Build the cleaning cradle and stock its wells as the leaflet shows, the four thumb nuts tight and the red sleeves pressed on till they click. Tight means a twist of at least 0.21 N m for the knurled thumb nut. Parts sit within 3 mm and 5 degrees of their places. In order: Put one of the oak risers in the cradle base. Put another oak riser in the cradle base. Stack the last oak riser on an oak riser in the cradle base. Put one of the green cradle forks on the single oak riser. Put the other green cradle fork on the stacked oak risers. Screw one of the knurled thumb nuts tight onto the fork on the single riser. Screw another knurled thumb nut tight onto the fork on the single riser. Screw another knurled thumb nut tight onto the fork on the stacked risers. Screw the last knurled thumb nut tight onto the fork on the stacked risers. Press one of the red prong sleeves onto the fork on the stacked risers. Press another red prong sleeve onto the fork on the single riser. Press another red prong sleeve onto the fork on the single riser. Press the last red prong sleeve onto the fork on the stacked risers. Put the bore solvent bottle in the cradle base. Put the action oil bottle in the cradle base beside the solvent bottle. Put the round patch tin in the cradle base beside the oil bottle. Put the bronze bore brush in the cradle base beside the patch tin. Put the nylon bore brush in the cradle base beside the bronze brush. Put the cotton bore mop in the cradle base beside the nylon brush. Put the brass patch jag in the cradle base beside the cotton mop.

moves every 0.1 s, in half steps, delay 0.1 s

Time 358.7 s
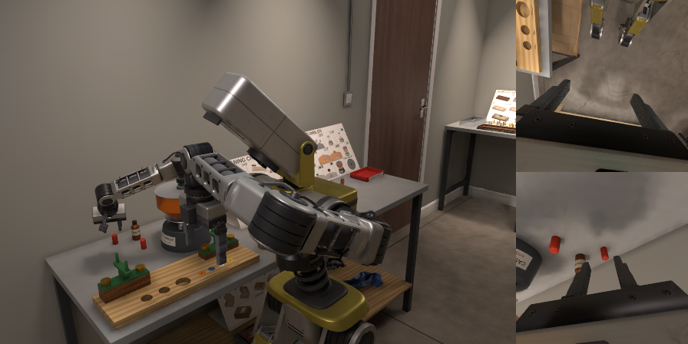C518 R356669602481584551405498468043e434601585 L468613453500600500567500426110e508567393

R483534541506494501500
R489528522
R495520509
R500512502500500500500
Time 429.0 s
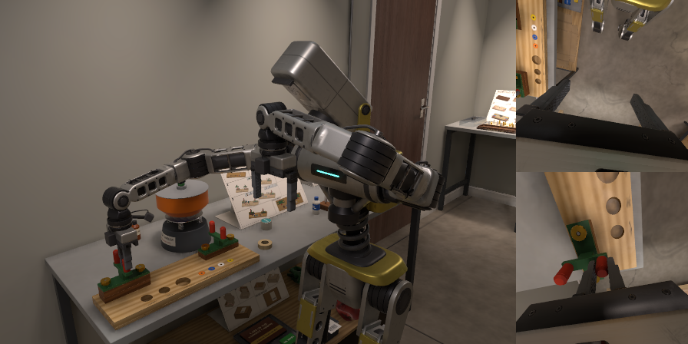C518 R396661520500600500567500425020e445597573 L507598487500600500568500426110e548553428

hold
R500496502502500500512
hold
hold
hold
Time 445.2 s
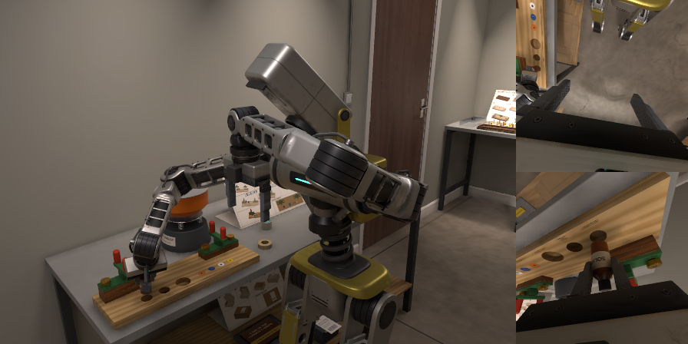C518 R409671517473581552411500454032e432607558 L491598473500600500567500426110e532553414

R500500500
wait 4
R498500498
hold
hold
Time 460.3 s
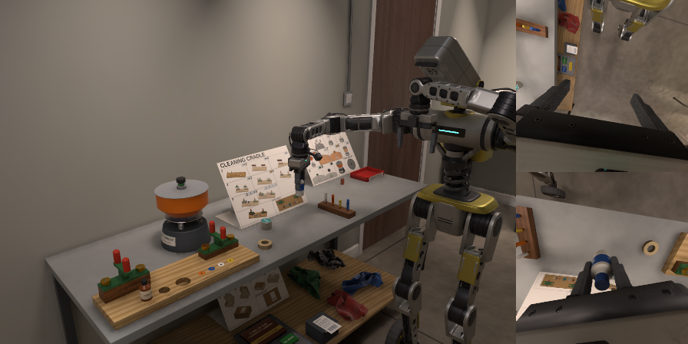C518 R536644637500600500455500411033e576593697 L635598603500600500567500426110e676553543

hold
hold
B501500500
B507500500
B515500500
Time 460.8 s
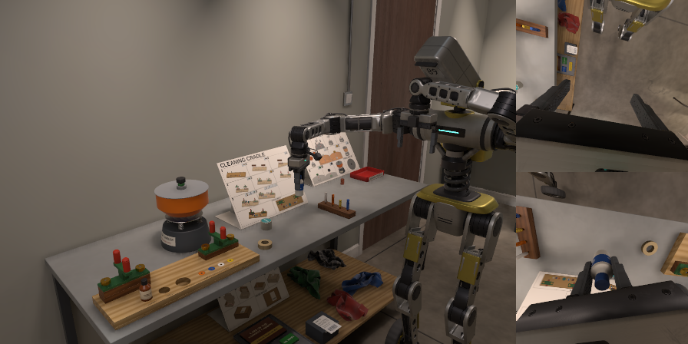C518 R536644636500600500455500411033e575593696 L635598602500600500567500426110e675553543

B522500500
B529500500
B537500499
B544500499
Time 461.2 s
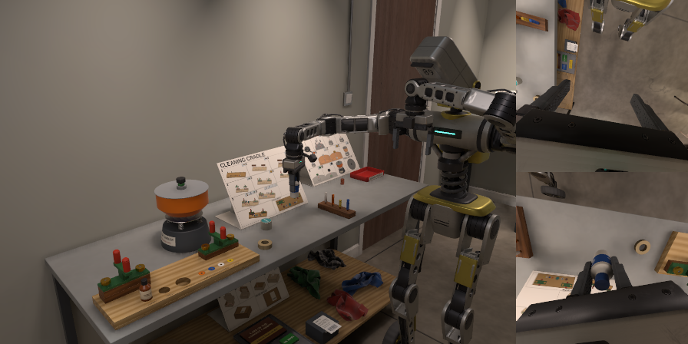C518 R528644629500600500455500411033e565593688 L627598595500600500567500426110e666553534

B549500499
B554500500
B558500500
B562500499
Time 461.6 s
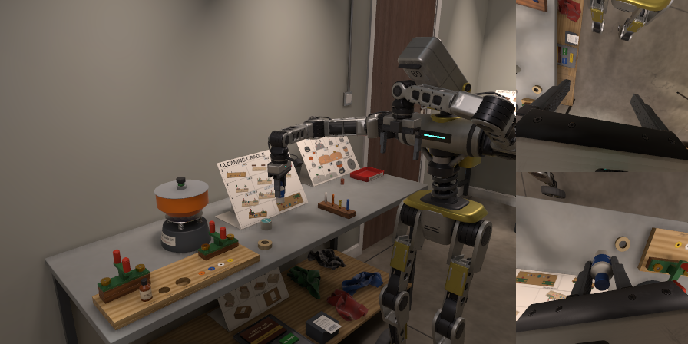C518 R514644617500600500455500411033e553593677 L613598583500600500567500426110e653553523

B566500499
B569500499
B570500499
B570500499
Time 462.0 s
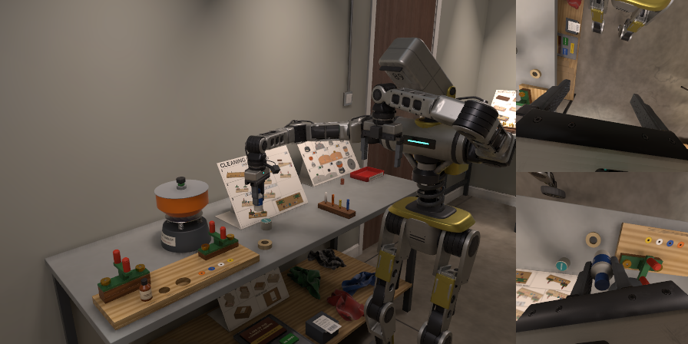C518 R492644598500600500454500411033e532593658 L591598563500600500567500426110e632553504

B570500500
B570500500
B568500499
B565500499
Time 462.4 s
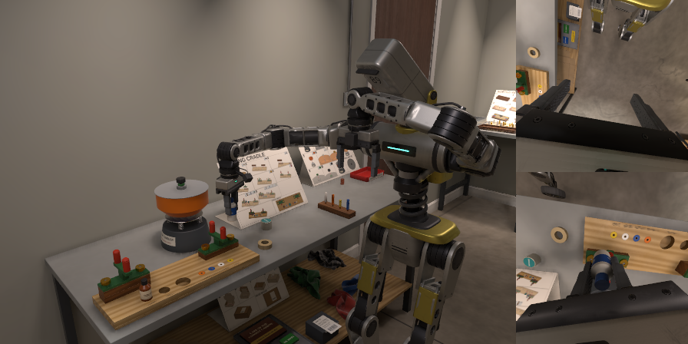C518 R466644575500600500454500411033e503593633 L565598540500600500567500425110e603553479

B562500499
B558500499
B553500499
B548500500
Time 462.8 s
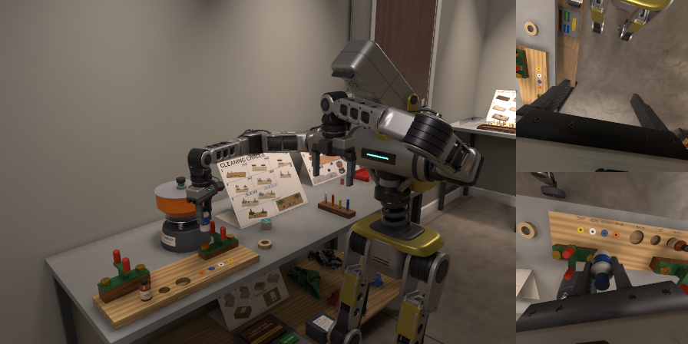C518 R448644559500600500454500411033e488593619 L547598525500600500566500425110e587553465

B542500500
B536500500
B529500500
B521500500
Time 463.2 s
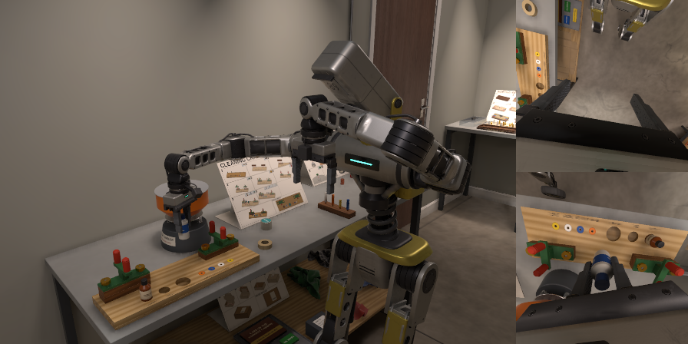C518 R434644547500600500454500411033e474593607 L533598512500600500566500425110e573553453

B513500499
B506500499
hold
hold
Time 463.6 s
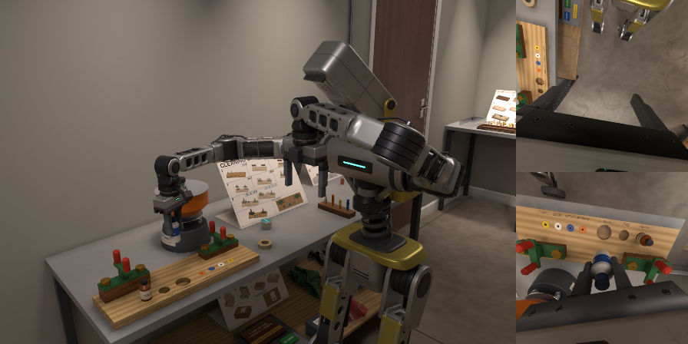C518 R429644543500600500454500411033e469593603 L528598508500600500566500425110e568553448

hold
hold
R494516489500496500500
R486536474500492500500
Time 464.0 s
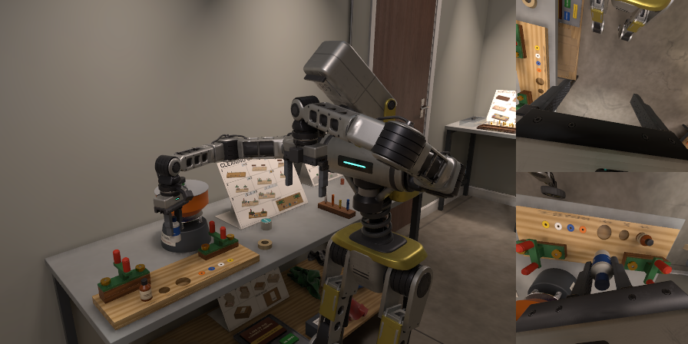C518 R429644543500600500454500411033e470593603 L528598508500600500566500425110e568553448

R478558459500488500500
R473572449500486502500
R472576447500486502500
R475572451500486502500
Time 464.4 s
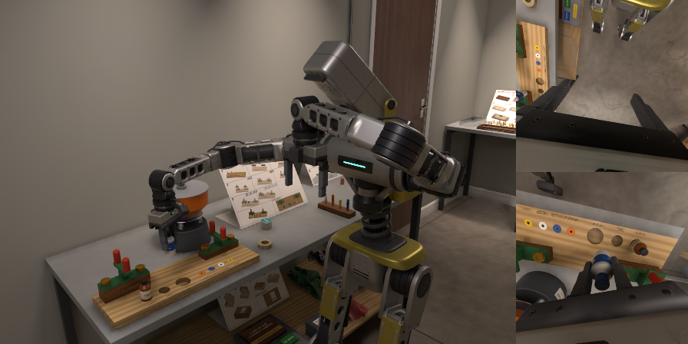C518 R425656535500600500461500408033e468598593 L528598508500600500566500425110e568553448

R481564462500490502500
R486554476500494502500
R494538487500496500500
R497524494
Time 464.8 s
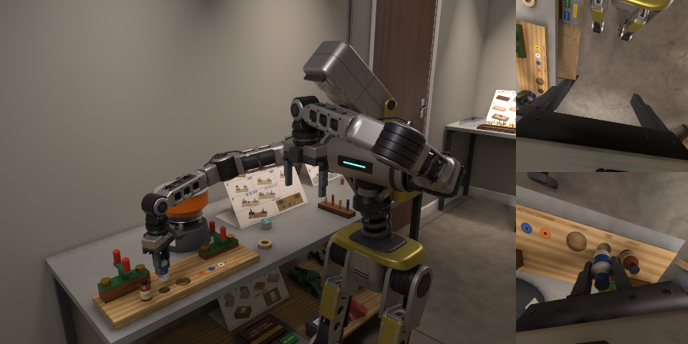C518 R421671526500600501469501405033e468605579 L528598508500600500566500425110e568553448

R500512498
hold
hold
hold
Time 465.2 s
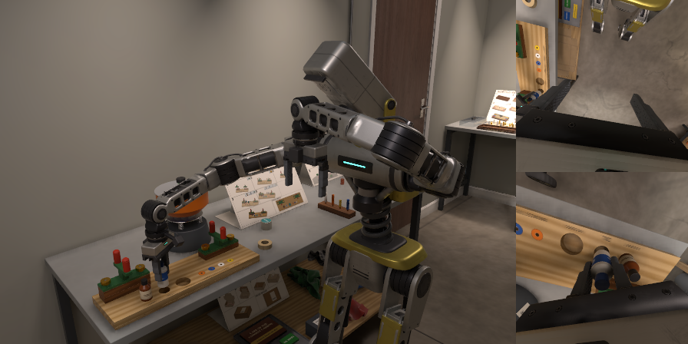C518 R421673526500600501469500405033e468606578 L528598508500600500566500425110e568553448

hold
R500512500498500500500
R500522500
R500524500
R500518498
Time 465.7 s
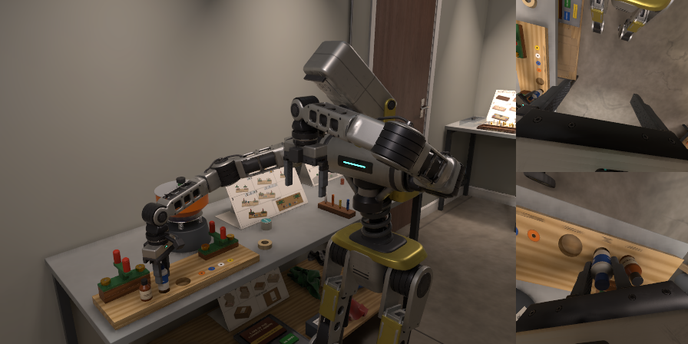C518 R421677526500600500469500405033e468607578 L528598508500600500566500425110e568553448

R500514500
R500510500
hold
hold
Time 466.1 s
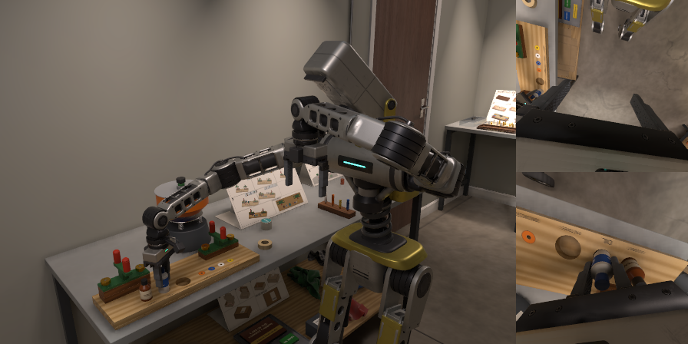C518 R421679526500600500469500405033e469608577 L528598508500600500566500425110e568553448

hold
R500508500
R500518500
R500518500
R500512500
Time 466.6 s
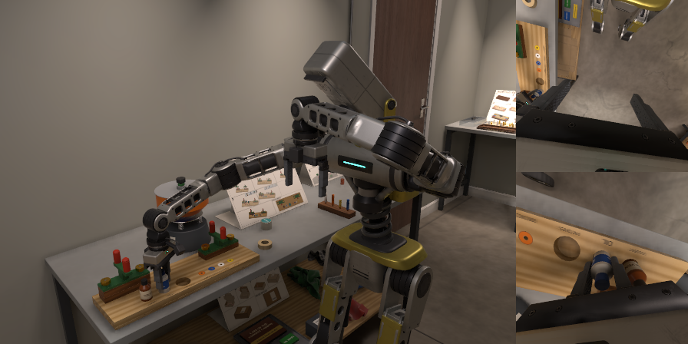C518 R421681526500600500469500405033e469609577 L528598508500600500566500425110e568553448

hold
hold
hold
R500502500500500500513
hold
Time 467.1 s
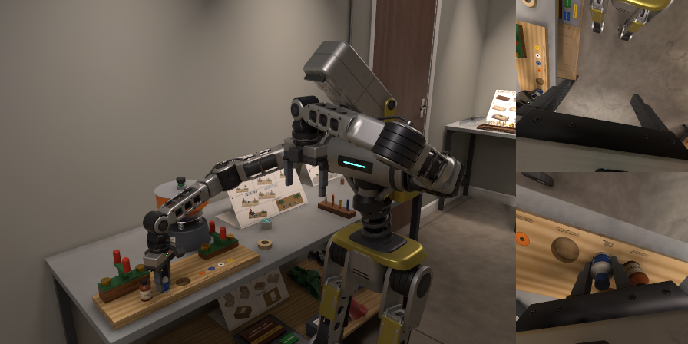C518 R421682526500600500469500405033e469610576 L528598508500600500566500425110e568553448

hold
hold
R500488500e497488505
R500470500
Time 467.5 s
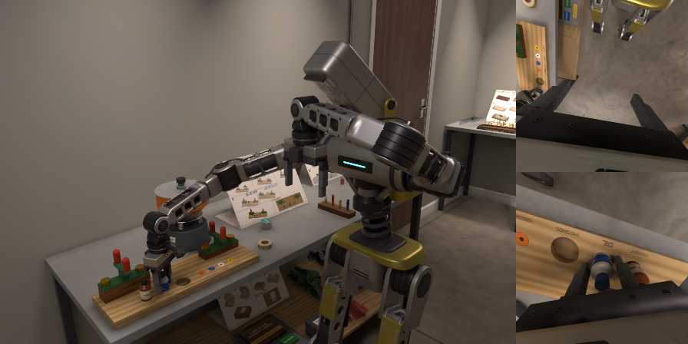C518 R421683526500600500469500405046e469610576 L528598508500600500566500425110e568553448

R498446500
R500424500
R506418511500500502500
R512424531501498508500
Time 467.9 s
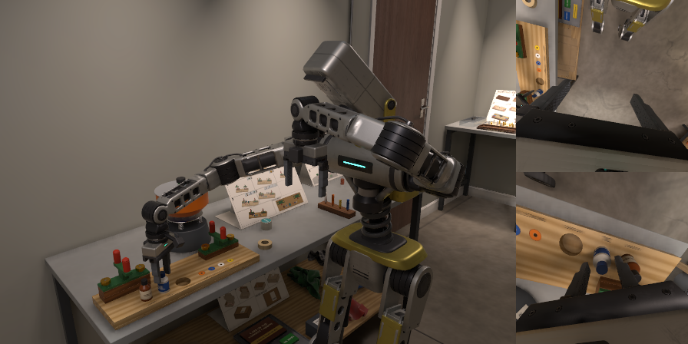C518 R421672526499600500469500405046e468605579 L528598508500600500566500425110e568553448

R520438556502496512524
R529454579504496516500
R537466592505496520500e526472613
R540474595503496522500e536468612
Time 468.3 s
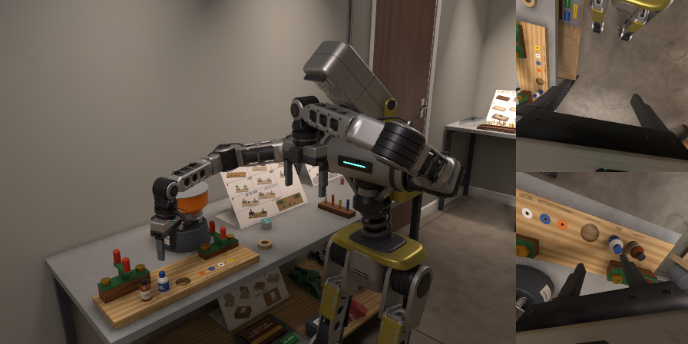C518 R425658537490600501471498404070e469599597 L528598508500600500566500425110e568553448

R537478592503496522500
R534482586505496520500
R531486574504496516500
R524488559504498512500
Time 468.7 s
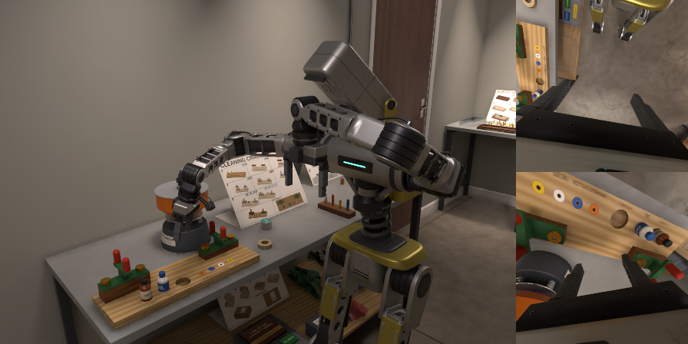C518 R433652557474596503475496403070e478592620 L528598508500600500566500425110e568553448

R518490544503498508500
R512492529503498506500
R506496515
hold
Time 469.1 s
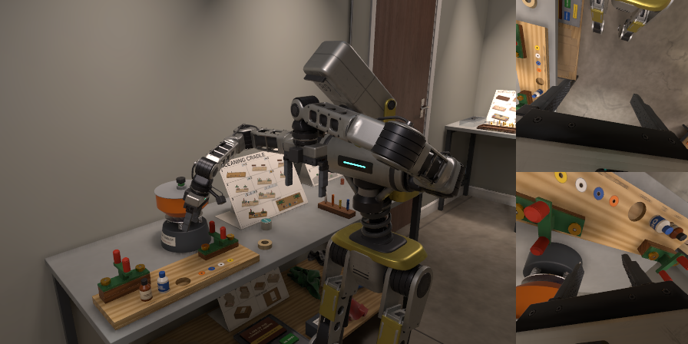C518 R437650567466594504477496403070e485589630 L528598508500600500566500425110e568553448

R500500502500500500500
hold
hold
hold
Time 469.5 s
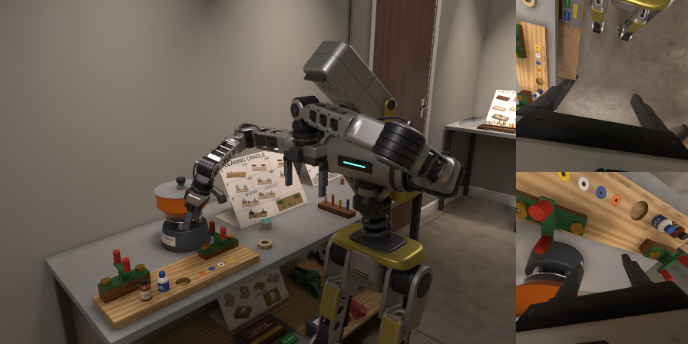C518 R437650568466594504477496403070e486588631 L528598508500600500566500425110e568553448

B499500500
B492500500
B481500500
B467500501
B456500501
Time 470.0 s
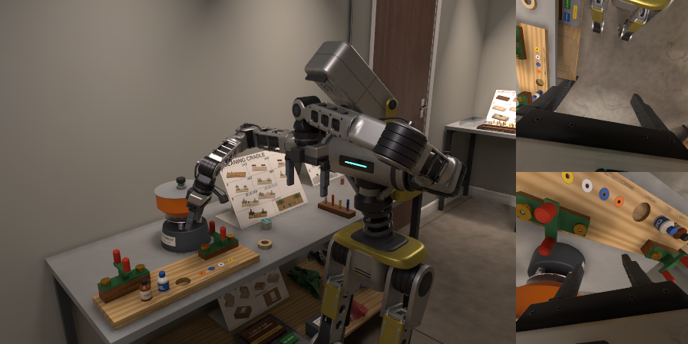C518 R440650570466594505477497403070e488589633 L531598510500600500566500425110e571553451

B447500501
B441500501
B439500502
B440500502
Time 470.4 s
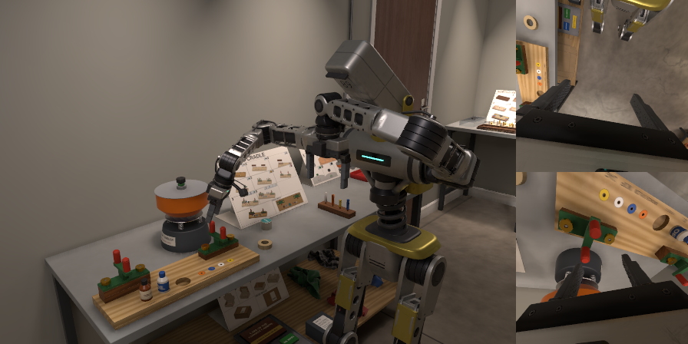C518 R456650584466594504477496403070e505588647 L548598525500600500567500425110e588553465

B444500501
B452500501
B463500501
B475500501
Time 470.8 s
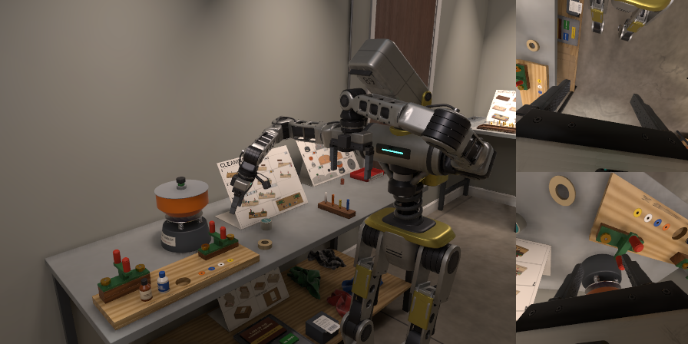C518 R475650601466594504478496403070e523588663 L567598541500600500567500426110e607553482

B488500500
hold
hold
hold
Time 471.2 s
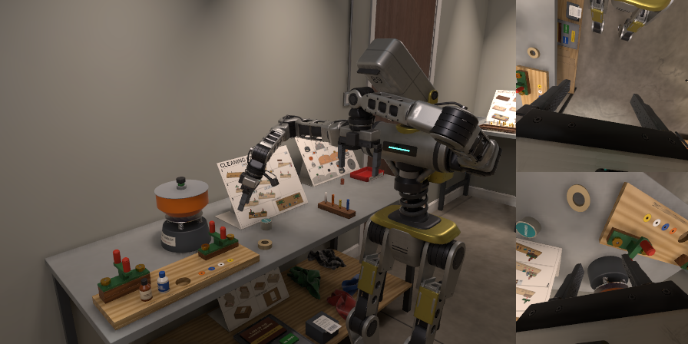C518 R480650605466594504478496403070e528588668 L572598546500600500567500426110e612553486

hold
hold
hold
R508508515499500496500
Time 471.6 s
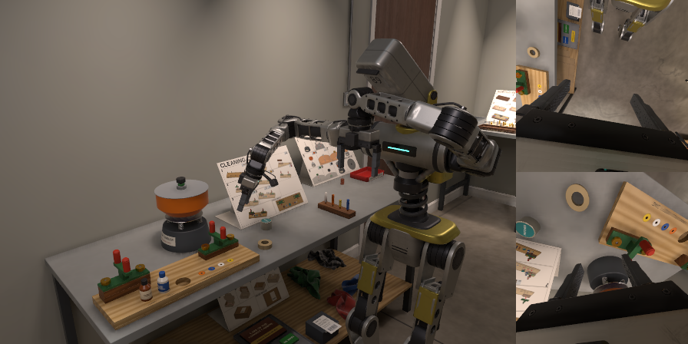C518 R480650605466594504478496403070e527588668 L571598545500600500567500426110e612553486

R519518534499498492500
R530528556498496486500
R538536571499496482500
R544540581499496482500
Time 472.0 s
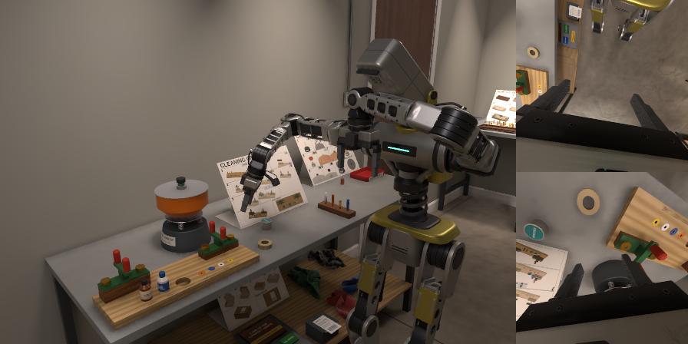C518 R483654612472596503479497402070e532586672 L572598545500600500567500426110e612553486

R544542585497496480500
R544542585497496480500
R544542583499496480500
R541540577499496480500e533486518
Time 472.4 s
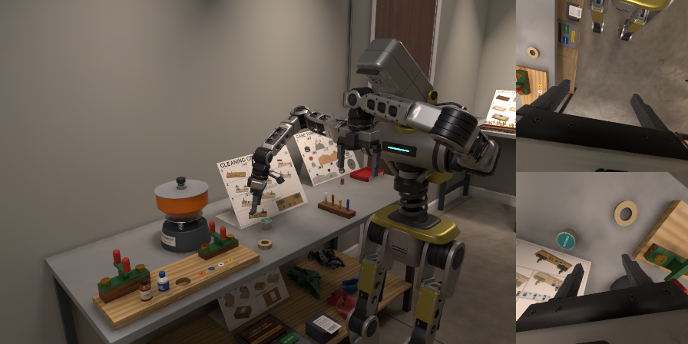C518 R494664632487599501482499402070e545579681 L572598545500600500567500426110e612553486

R535538566498498484500e526492513
R525538549498498488500
R519536536501498492500
R511528519
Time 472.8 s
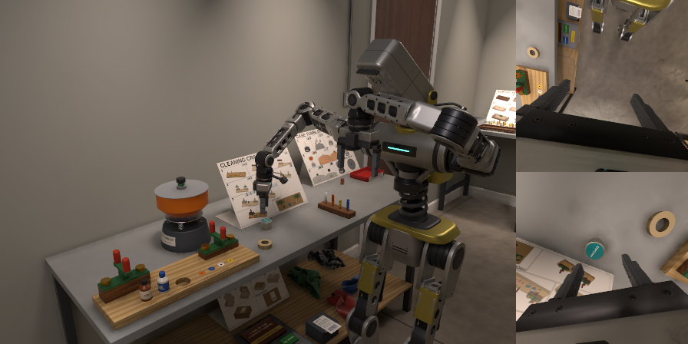C518 R500671644498600500484500401070e548578683 L572598545500600500567500426110e612553486

R505522507500500498500
hold
hold
R500500500
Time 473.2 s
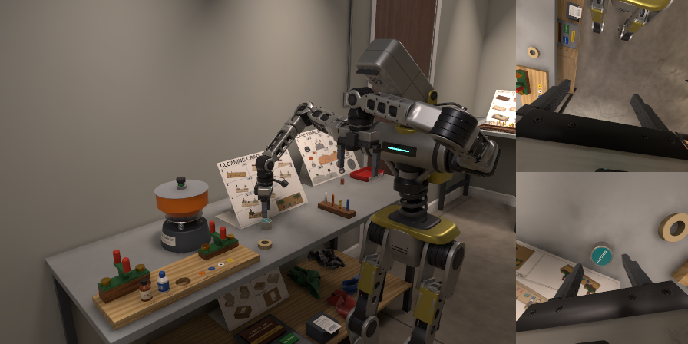C518 R502676647500600500485500401070e547578683 L572598545500600500567500426110e612553486

hold
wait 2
R500520500
R500538500
R500542500
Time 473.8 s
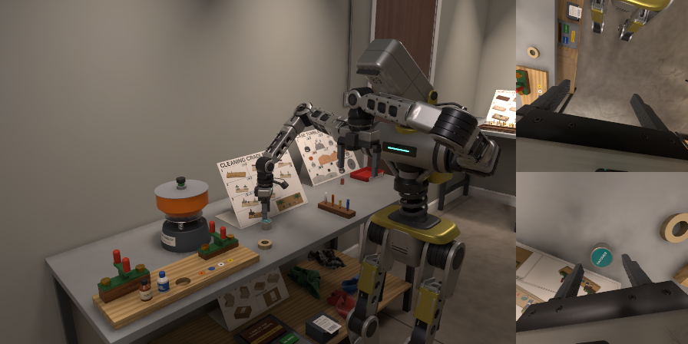C518 R502679647500600500484500401070e547578682 L572598545500600500567500426110e612553486

R500538500
R500530500
R500520500
R500510500
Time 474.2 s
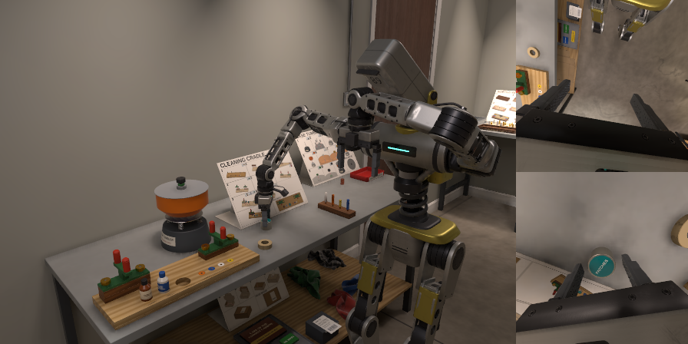C518 R502687647500600500484500401070e542581680 L572598545500600500567500426110e612553486

hold
hold
R500500500500500500460
R500500500500500500460
R500500500500500500460
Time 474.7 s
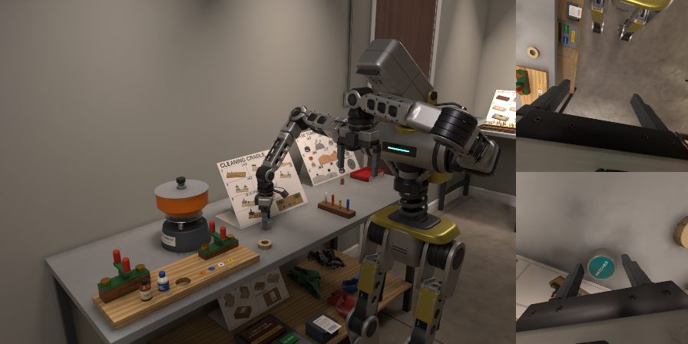C518 R502687647500600500484500401046e541582679 L572598545500600500567500426110e612553486

R500498500500500500490
R500498500500500500490
R500500500500500500490
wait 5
R500478498
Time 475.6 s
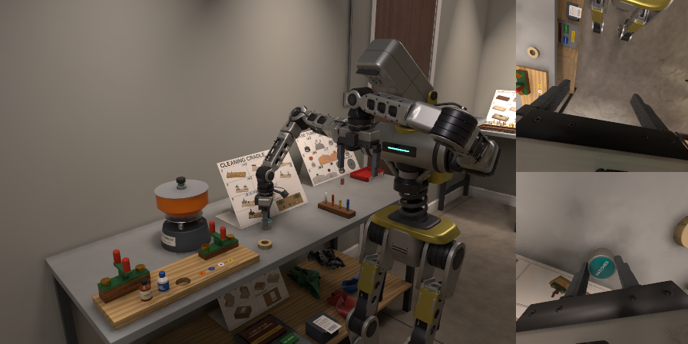C518 R502687647500600500484500401046e541581679 L572598545500600500567500426110e612553486

R497454496
R494430487
R488412473500498500500e528490514
R482406460
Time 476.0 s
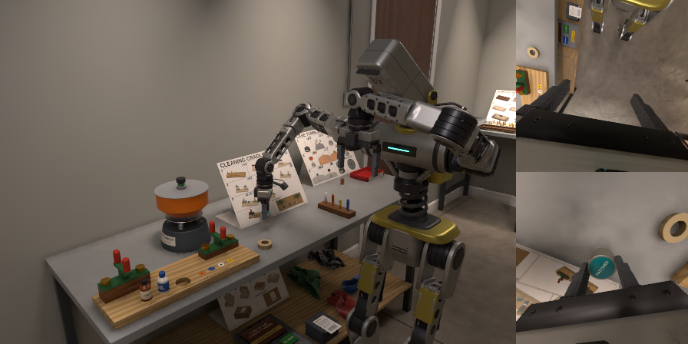C518 R501676645500600500485500401046e545579682 L572598545500600500567500426110e612553486

R479408450500498498500
R479416448
R479424450500498500500
R482438458
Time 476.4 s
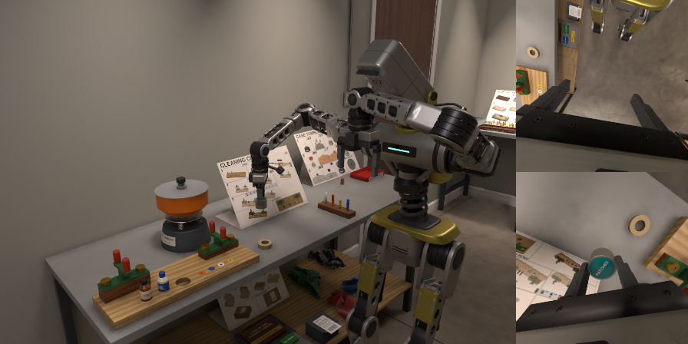C518 R497656635500600500486500401046e547579682 L572598545500600500567500426110e612553486

R487452467
R491466477
R494478485500498500500
R495490493
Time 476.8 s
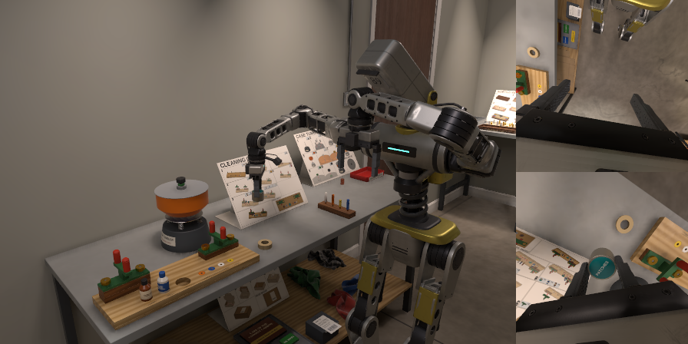C518 R494647628500600500487500401046e543580680 L572598545500600500567500426110e612553486

R498498498
hold
hold
B504500500
B514500500
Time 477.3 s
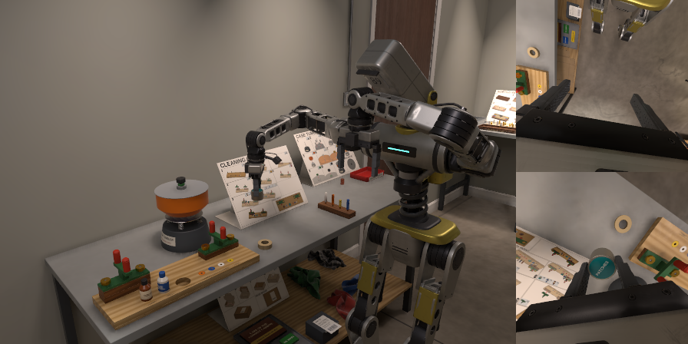C518 R494646628500600500487500401046e542581680 L572598545500600500567500426110e612553486

B528500500
B542500499
B552500499
B557500499
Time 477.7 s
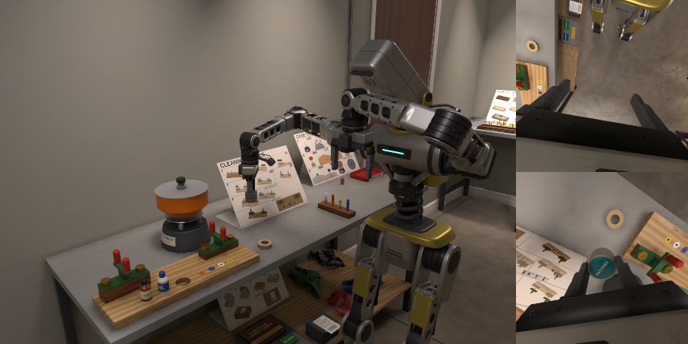C518 R486646621500600500487500401046e534581673 L564598538500600500567500426110e604553479

B558500499
B556500499
B550500499
B539500500
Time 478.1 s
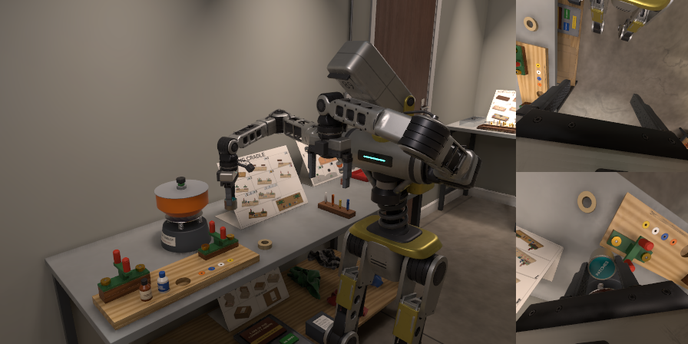C518 R465646602500600500487500401046e512581653 L542598519500600500567500425110e580553459

B526500500
B512500500
hold
hold
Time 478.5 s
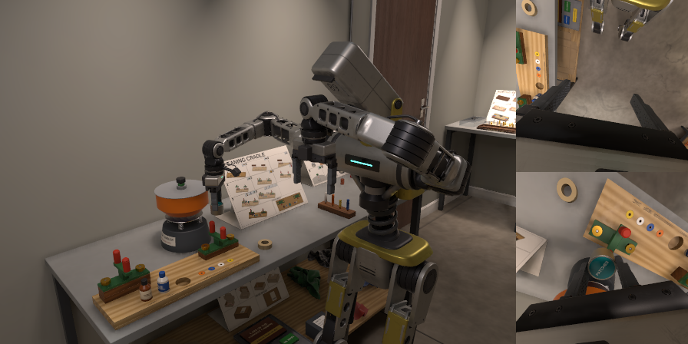C518 R457646595500600501487501401046e506581648 L535598513500600501567500425110e575553454

hold
hold
hold
hold
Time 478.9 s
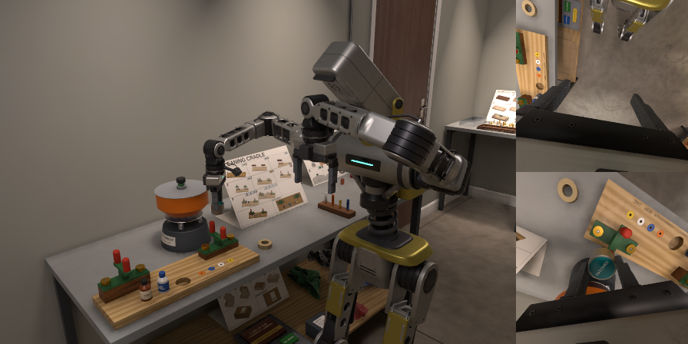C518 R458646596500600500487500401046e507581648 L535598513500600500567500425110e575553454

hold
hold
Re500514502
Re503526506
hold
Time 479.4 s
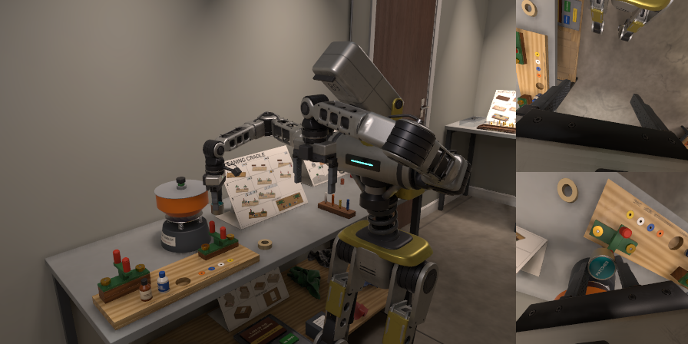C518 R458646596500600500487500401046e507584648 L535598513500600500567500425110e575553454

Re500518502
Re500524502 Le500504500
Re500524502 Le500502498
Re500518500 Le498500498
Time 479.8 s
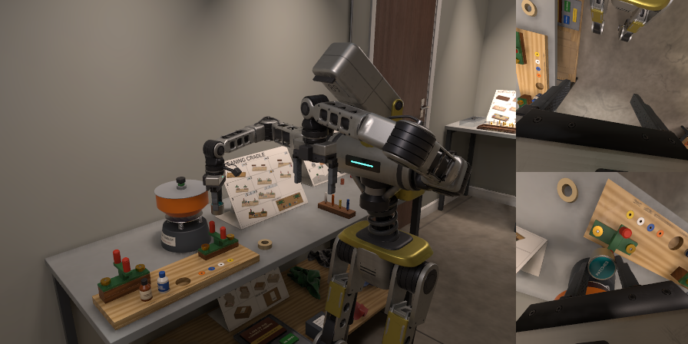C518 R458646596500600500487500401046e507587649 L535598513500600500567500425110e575554454

Re502516500
Re502520500
Re502522500
Re502520500
